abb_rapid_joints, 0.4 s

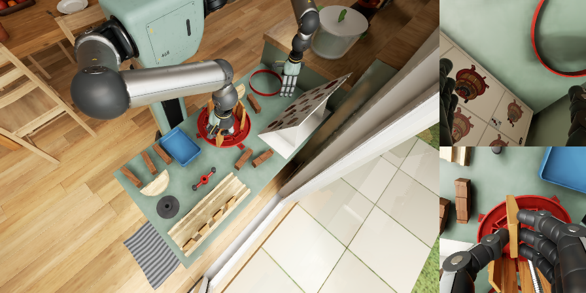R joints 115 22 -112 114 -67 21 -19, 435 -60 217, -9 4 -99, -93 -36 7, 7, tips 0 -11 145, 23 14 146, 0 13 146, -23 12 147. L joints 120 73 -132 115 -74 1 81, 425 422 135, 0 1 -100, -67 74 0, 126, tips 0 76 145, 23 -74 147, 0 -74 147, -23 -74 147. Torso joints 715. Base. Camera 722 -365 912, -31 33 -89, 70 71 2
T_ROB_R: MoveAbsJ [114.9,21.8,-111.8,114.2,-67.0,21.3,-19.3], vmax, fine, tool0;
T_ROB_R: g_MoveTo 6.9;
T_ROB_R: Set_thumb [0.0,-11.3,145.0];
T_ROB_R: Set_index [23.0,13.6,146.3];
T_ROB_R: Set_middle [0.0,13.3,146.3];
T_ROB_R: Set_ring [-23.0,12.0,146.7];
T_ROB_L: MoveAbsJ [119.9,72.9,-132.5,115.0,-74.0,1.4,81.0], vmax, fine, tool0;
T_ROB_L: g_MoveTo 126.1;
T_ROB_L: Set_thumb [0.0,75.7,144.9];
T_ROB_L: Set_index [23.0,-74.0,146.6];
T_ROB_L: Set_middle [0.0,-74.0,146.6];
T_ROB_L: Set_ring [-23.0,-74.0,146.6];
Set_torso [715.0];
Set_base [0.0,0.0,0.0];

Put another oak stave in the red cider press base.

T_ROB_R: MoveAbsJ [114.8,18.4,-104.3,130.5,-63.9,19.0,-8.5], vmax, fine, tool0;
T_ROB_R: g_MoveTo 0.0;
T_ROB_R: Set_thumb [0.0,-2.3,141.4];
T_ROB_R: Set_index [23.0,8.8,144.7];
T_ROB_R: Set_middle [0.0,9.2,144.9];
T_ROB_R: Set_ring [-23.0,7.0,144.8];
T_ROB_L: MoveAbsJ [119.9,72.8,-132.5,114.9,-74.0,1.4,81.1], vmax, fine, tool0;
Set_base [0.1,0.0,0.0];
